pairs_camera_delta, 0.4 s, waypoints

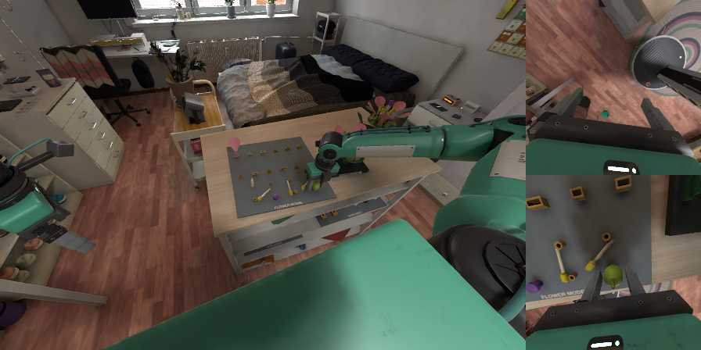R 214 41 714, -1 64 77, 97 -17 16, 43. L -386 109 355, -1 65 76, 82 44 -37, 110. Base. Camera 1449, 1 -65 -76

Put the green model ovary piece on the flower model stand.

R: position x=+0 y=+0 z=+0 grip=-43 | L: position x=+0 y=+0 z=+0 | base forward=+0 left=+0 turn_left=+0.0
